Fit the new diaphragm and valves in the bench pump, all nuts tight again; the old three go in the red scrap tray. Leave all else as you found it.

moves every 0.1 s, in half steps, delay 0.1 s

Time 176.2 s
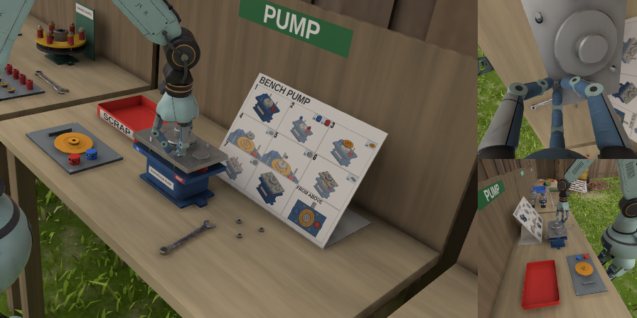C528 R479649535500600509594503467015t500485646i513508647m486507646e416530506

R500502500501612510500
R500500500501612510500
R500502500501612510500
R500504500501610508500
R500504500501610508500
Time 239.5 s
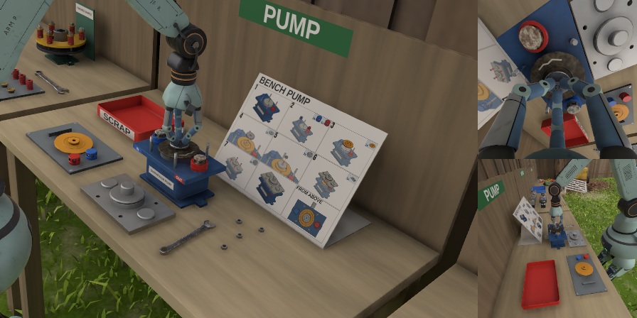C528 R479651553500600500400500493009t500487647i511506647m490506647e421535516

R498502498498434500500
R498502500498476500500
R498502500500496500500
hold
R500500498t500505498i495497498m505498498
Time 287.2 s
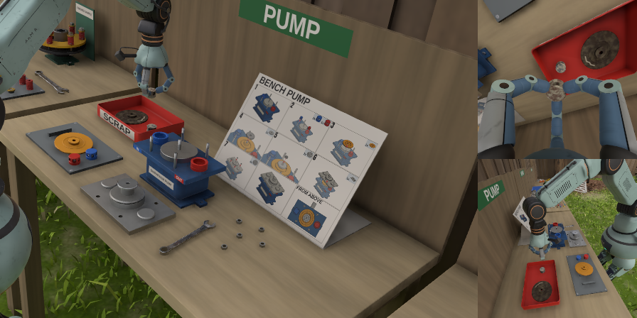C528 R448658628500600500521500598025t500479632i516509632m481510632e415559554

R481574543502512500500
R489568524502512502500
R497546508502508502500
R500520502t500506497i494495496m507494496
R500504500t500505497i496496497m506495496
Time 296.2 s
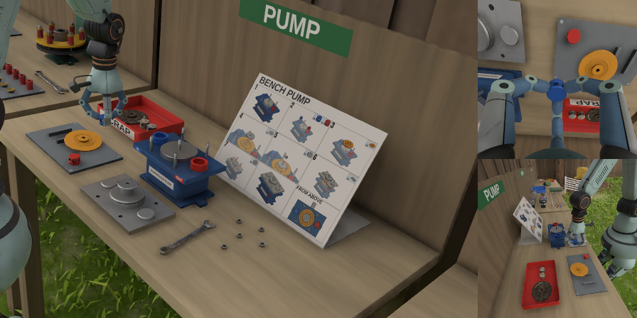C528 R433651572500600501468499595025t500479632i517509632m482510632e402528517

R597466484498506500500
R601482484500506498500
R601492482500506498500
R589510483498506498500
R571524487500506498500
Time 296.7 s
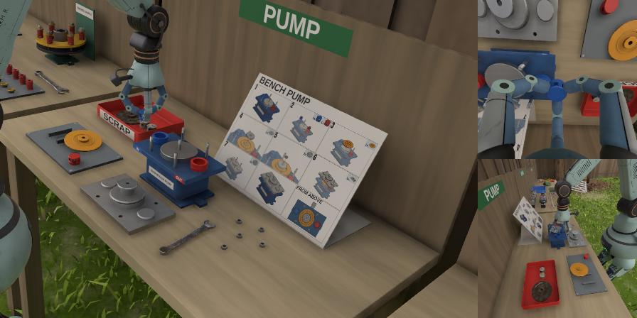C528 R459647568499600500473500596024t500479632i517509632m482510632e411532518

R544532495500506498500
R518532498
R504520500500502498500t500505497i493496496m508495495
Rt500504498i495497497m506496497
hold
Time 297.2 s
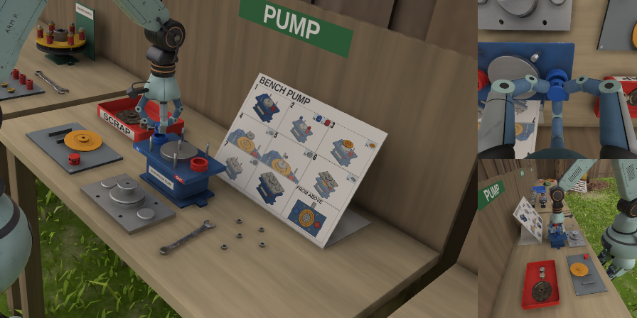C528 R465653567500600500476500597025t500479632i517509632m482510632e416535521

hold
R498504502m506496496
R498508502
R500510500
R500510500
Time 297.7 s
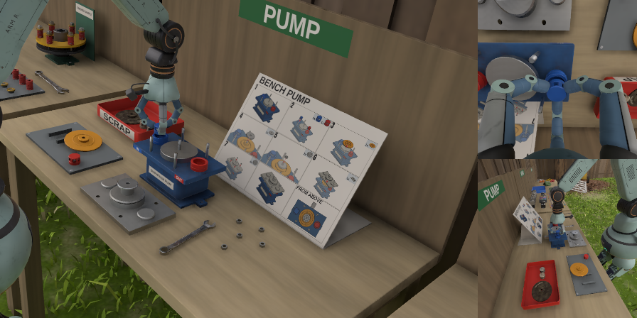C528 R465655567500600500476500597025t500479632i517509632m482510632e417535521

R500512500
R500512500
R500508500
Ri494496497m507495496
Rt500506497i493496496m508495495
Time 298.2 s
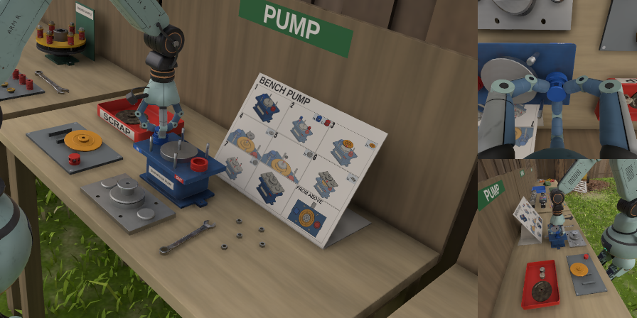C528 R465656567500600500476500597025t500479632i517509631m482510632e417536522

Ri492495495m509494494
Rt500507496m510494494
R498508500
R498512500
R498512500
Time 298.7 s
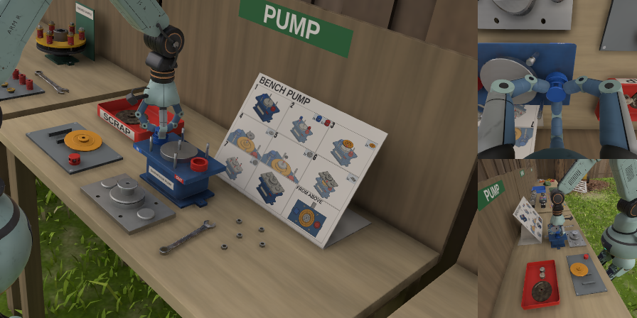C528 R465658567500600500476500597025t500479632i516509631m482509631e418536523

hold
hold
hold
Rt500504498i496497498m505497497
Rt500499500i499500500m501500500
Rt500498500i502501500m498501500
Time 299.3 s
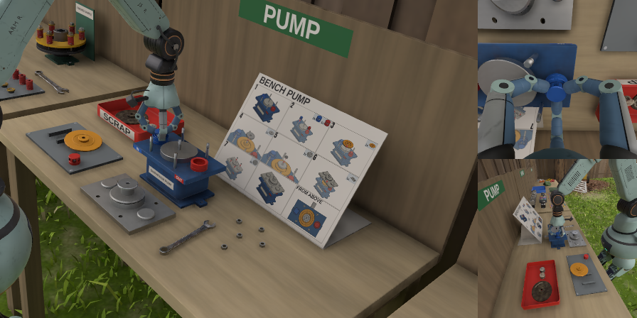C528 R465658568500600500476500597026t500478632i517509632m481510632e418537523

Rt500496500i504502500m497502500
Rt500494501i507504500m495504500
Rt500494500i507504500m494505500
Rt500497500i505503501m497503501
hold
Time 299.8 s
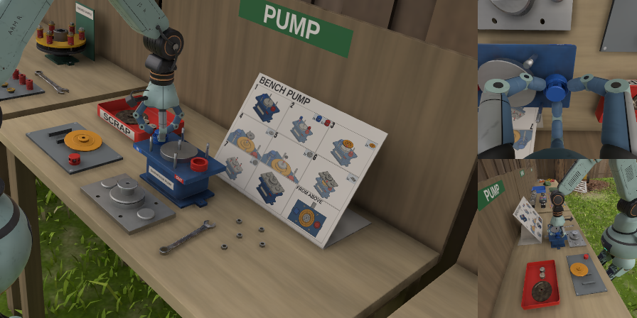C528 R465658567500600500476500597041t500471632i524513632m475514632e418537523

R500492500i501501501
R500478500
R490466499
R472460499
R447466498
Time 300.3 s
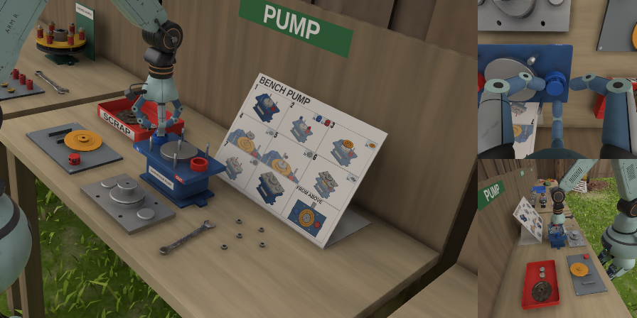C528 R461651567501600500476500597041t500471632i525514633m475514633e414533520

R421480497
R403494498
R397502498500500502500
R397508498
R399514498
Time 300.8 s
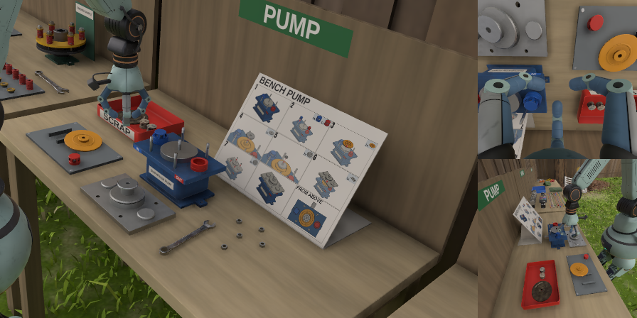C528 R437650566501600500476500597041t500471632i525514633m475514633e402527514

R401526498
R403536498
R415550498
R432564500
R452568500
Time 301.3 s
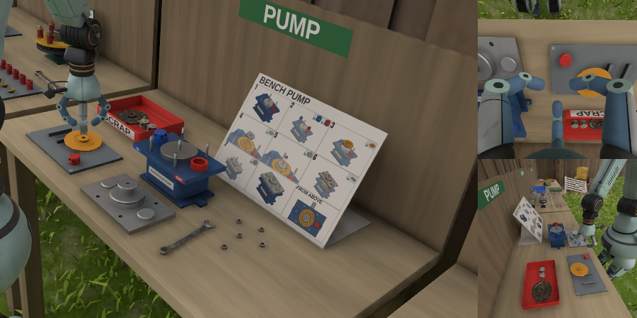C528 R414661565501600499476501597041t500471632i525514633m475514633e397527517

R472562499
R488544499
R498518500
hold
hold
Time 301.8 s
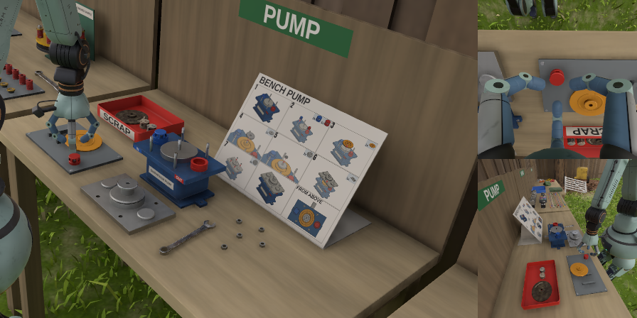C528 R410671565500600500476500597041t500471632i525514633m475514633e399531525

hold
R500522502
R500542502
R502544500
R502534500
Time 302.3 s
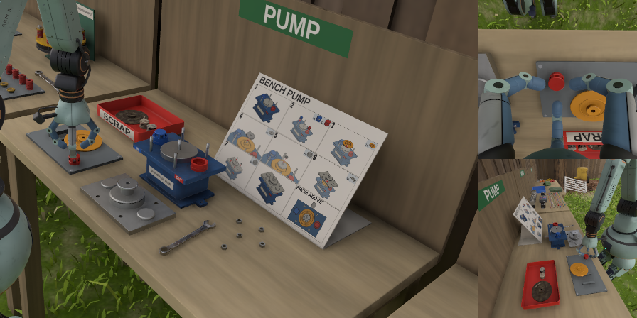C528 R410677565500600499476500597041t500471632i525514633m475514633e402535531

R500528500
R500522500502500500500
hold
R500502500
hold
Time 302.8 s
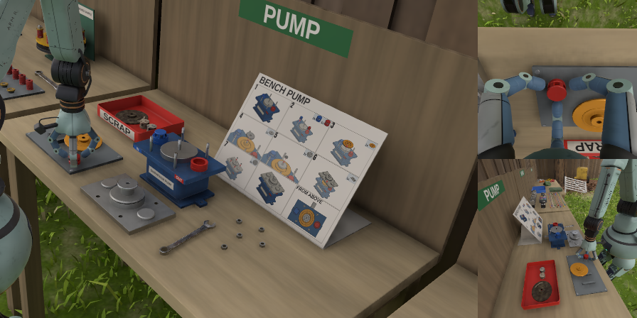C528 R410682565500600500476500597041t500471632i525514633m475514633e403537535

hold
Rt500505500i496498500m504498500
hold
Rt500505500i496498500m504498500
Rt500503500i496497500m504497500
Rt500503500i496497500m504497500
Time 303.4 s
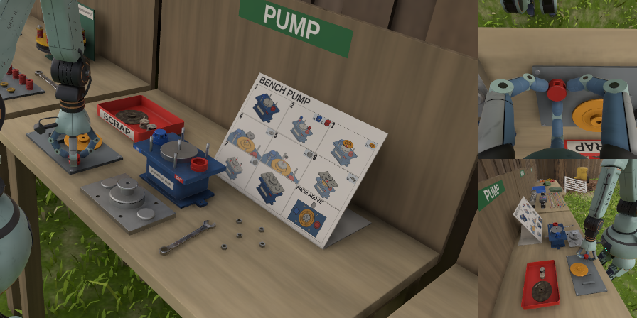C528 R410682565500600500476500597030t500477632i520511633m480511633e403537535

Ri496497500m504497500
Rt500500501i495498500m501500500
Rt500500499i498499498m503499498
Rt500503498i494497496m507496496
Rt500505497i493496495m509495495
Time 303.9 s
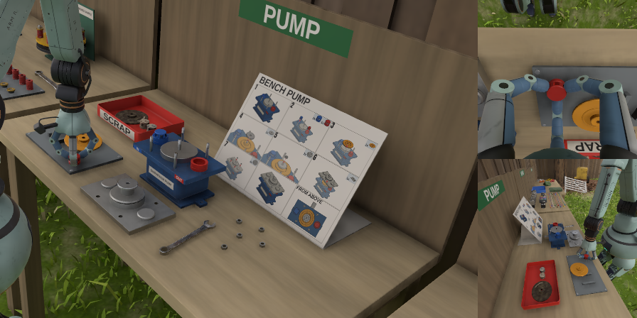C528 R410682565500600500476500597026t500477632i517510632m482510632e403537535

Rm508496496
Rm507496496
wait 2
R500492500
R500484500
R502472498
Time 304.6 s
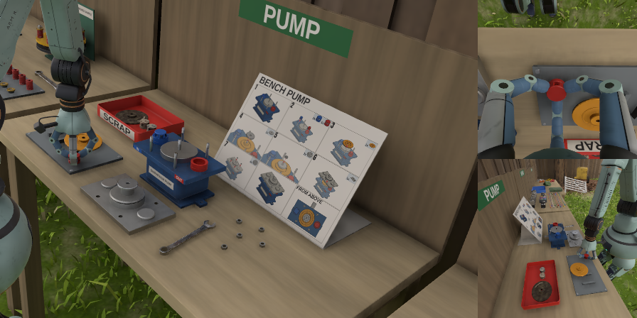C528 R410679565500600500476500597025t500478632i517509632m483510632e403536534

R504460498
R511440495
R523424491
R542416485t500505497
R560420479t500506497i492496496m508495495
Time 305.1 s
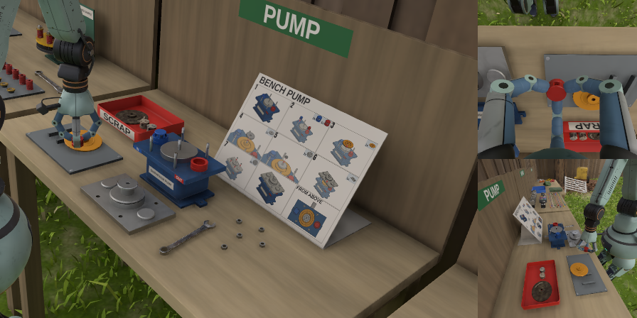C528 R417661563500600501476499597025t500478632i517509632m482510632e399528517

R576432475t500506496i491495494m509494494
R587444469t500507496
R595458468
R599468468
R603476465498500498500
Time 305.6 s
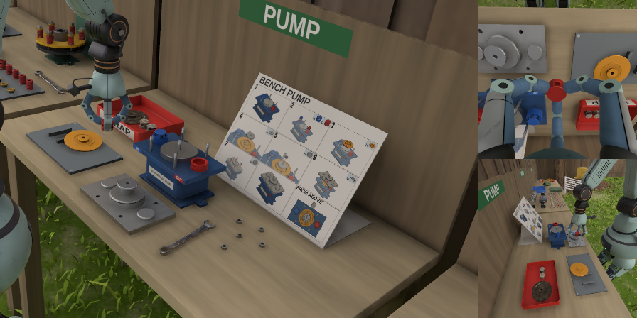C528 R439649556499600501476499597025t500478632i517509632m482509632e399525507

R603484465
R605490465
R605494465
R602498463
R602502463
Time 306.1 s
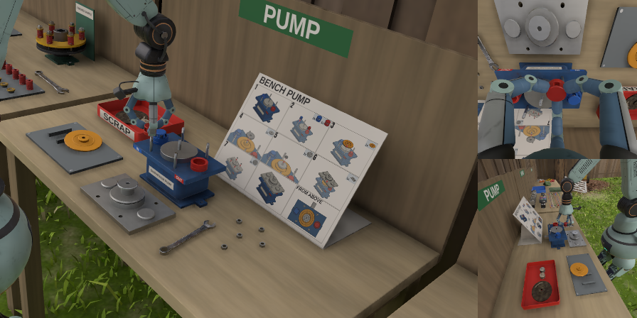C528 R470646546499600501476499597025t500478632i517509632m482509632e410528509

R605502465
R601504466
R587514471
R568524478
R537532487
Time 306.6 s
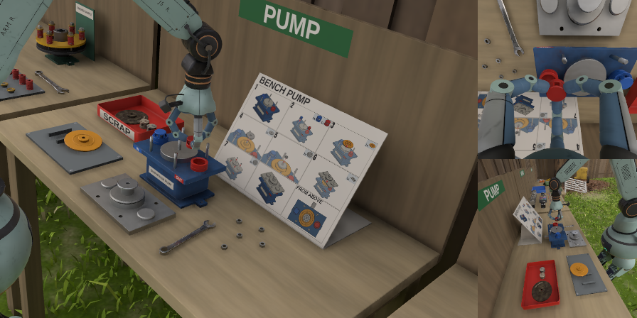C528 R492649538499600501476499597025t500478632i517509632m482509632e425536511

R514534496t500505497i493496496m508495495
R500522500t500504498i495496497m507495496
Rm506495496
hold
Ri495497497m506496496
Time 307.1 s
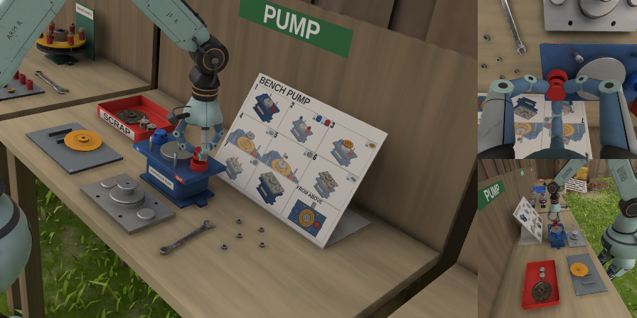C528 R493653538500600500476499597025t500478632i517509632m482509632e428538512

R500500502
R500504502
R500508504
R500510502
R500512500
R500512500
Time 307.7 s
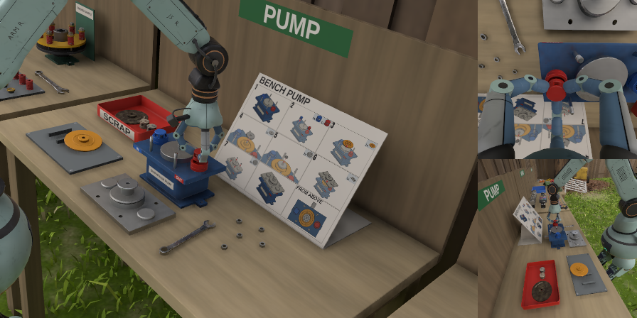C528 R493656539500600500476500597025t500478632i517509632m482509632e429539512

R500512500
hold
hold
Rt500506497i494496497m507495496
hold
R500502500
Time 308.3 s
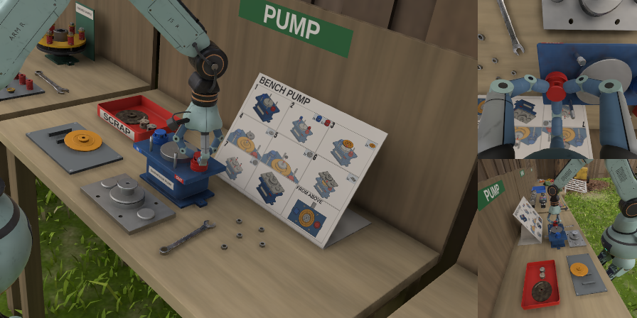C528 R493657539500600500476500597025t500478632i517509631m482509632e430539512

R500508500m508495495
R498512500t500507497i493495496m509494495
Rt500507496i492495495m509494494
R500502500
hold
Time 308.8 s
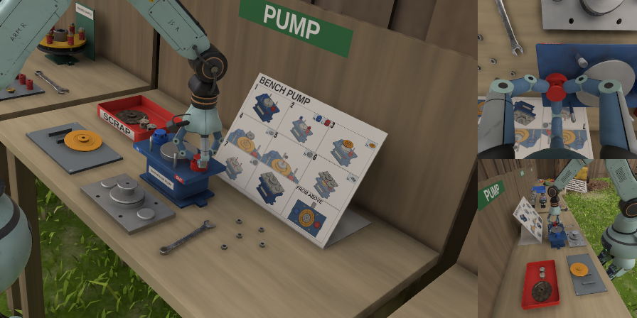C528 R493658539500600500476500597025t500478632i517508632m482509632e431540513

hold
Rt500505497i494496497m507495496
Rt500502499i498499499m503498499
Rt500499500i501500500m499500500
Rt500497500i503502500m497502500
Rt500495500i504502500m496502500
hold
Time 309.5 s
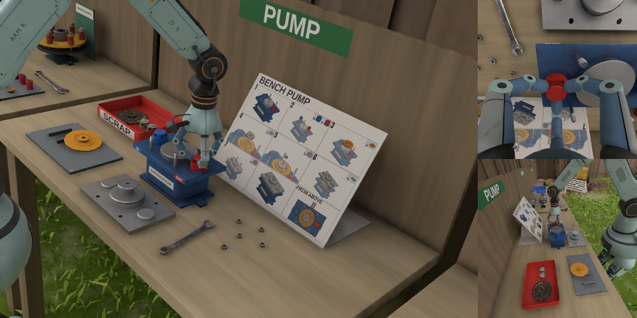C528 R493658539500600500476500597029t500476632i519510632m480510632e431540513

Rt500499500i504502500m498502500
Ri503502500
R500498500i502502500m499502500
R500486500
R496472502t500500501
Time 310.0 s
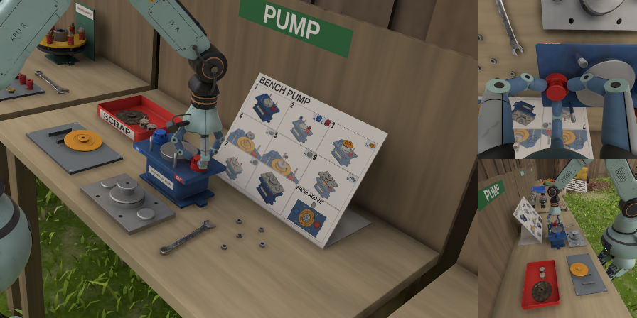C528 R493657539500600500476500597037t500474632i523513632m477513632e430539513

R483464510500500502500
R468460522
R444472537502500502500
R425486549502500504500
R418494556
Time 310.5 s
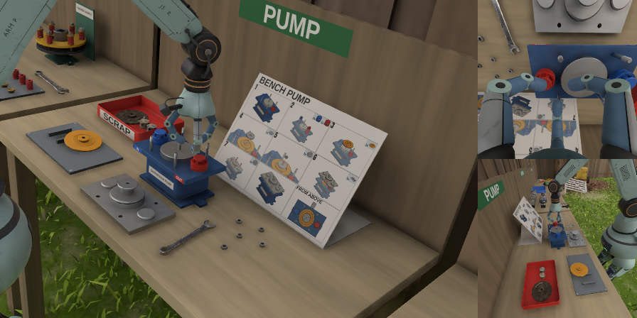C528 R481649546498600501476498597037t500474633i523513632m477513632e421534512

R416500556
R414502557502500504500
R414500557
R416500558502500504500
R416500558502500504500
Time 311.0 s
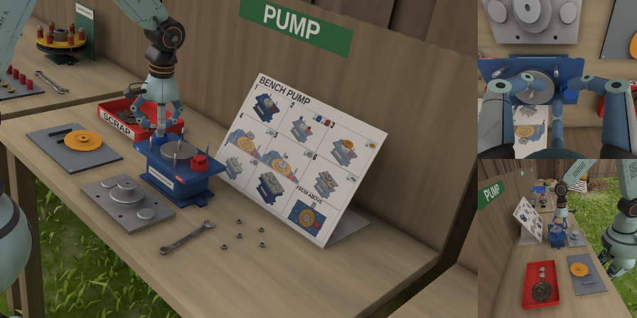C528 R458649561497600502477497597037t500474633i523513632m477513632e410530515

R416500556502500504500
R414500557504500503500
R416504556
R416508556502500504500
R414512559503500506500
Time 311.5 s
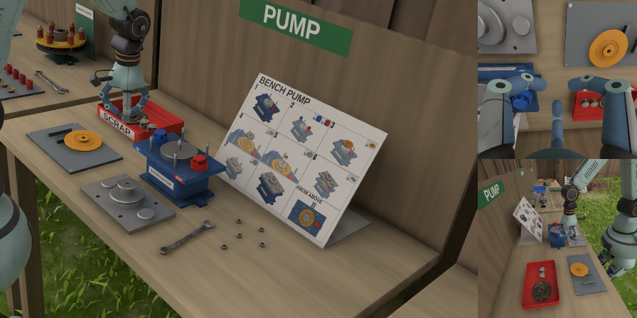C528 R437649575495600504477495597037t500474633i523513632m477513632e403529518

R416518556
R420526554502500504500
R424538554502500504500
R435552546504500503500
R448564537504500503500
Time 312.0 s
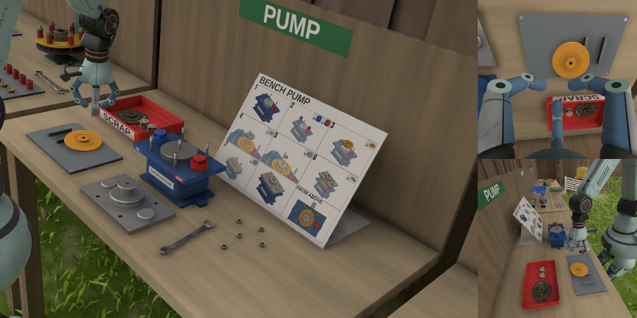C528 R415657589493600505477493597037t500474633i523513632m477513632e400533529

R468564522502500504500
R485552510502500504500
R496530502
R500510500
hold
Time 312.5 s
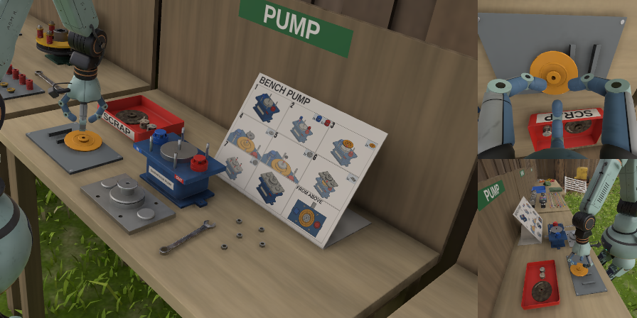C528 R408670593490599507477491597037t500474633i523513632m477513632e402538537

hold
R500522500
R500546500502500502500
R500550500
R502540500
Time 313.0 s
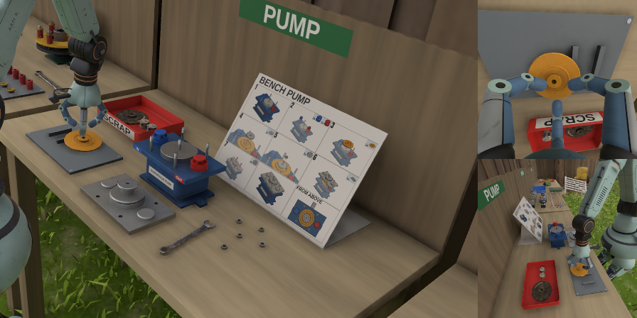C528 R408676593490599508477490597037t500474633i523513632m477513632e403542542

R502530498
R500522498
R500512500
hold
Ri500501501
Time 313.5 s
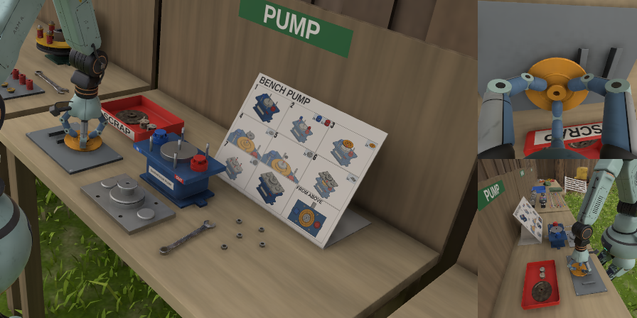C528 R409682593490599508477490597037t500474633i523513632m477513632e405544545

Rt500499500
Rt500505500i496498501m503498501
hold
Rm504498501
Rt500503500i496498500m504498500
Rt500498500i496498500m504498500
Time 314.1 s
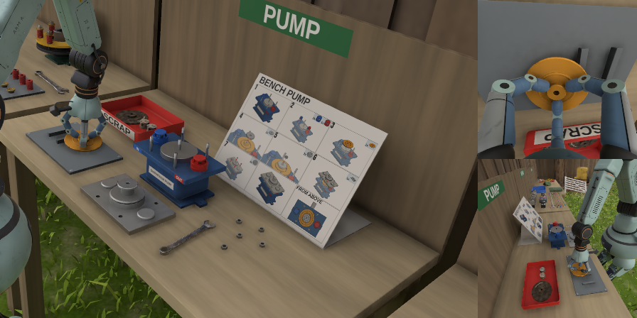C528 R409682593490599508478490597027t500478633i518510632m481511632e405544544

Ri496498500m499500500
Ri496498500
Rt500503499i498499499m503498499
Rt500506498i495497497m507496497
Rt500508497i492496495m510495495
Ri492496495
hold
Rt500505497
hold
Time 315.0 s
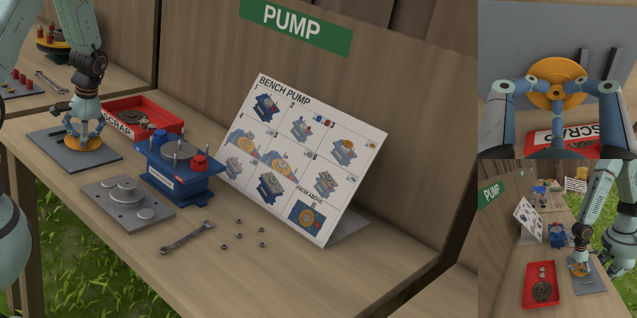C528 R409682593490599508477490597024t500479632i515509632m482511632e405544545

Rt500504498i494496496m507496497
R500500500t500503498i495497497m505496497
R500494500
R500486500
R500474500
R502462498500500498500
R507444495498500496500
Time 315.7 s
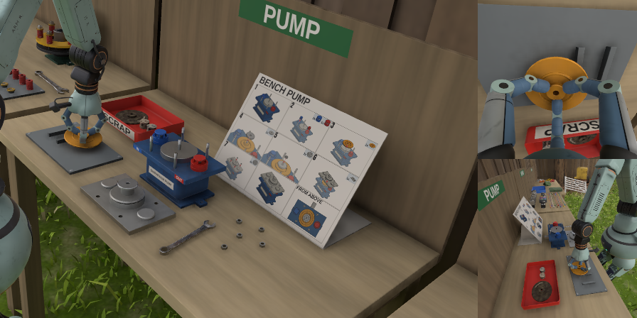C528 R409675593491599508477490597024t500478632i515509632m482510632e403541541

R513426492t500505497i494497496m507496496
R526414485498500498500i493496496m508496496
R541414475498500498500t500506497i493496495
R556422465498498496500
R568432460498500496500m508495495
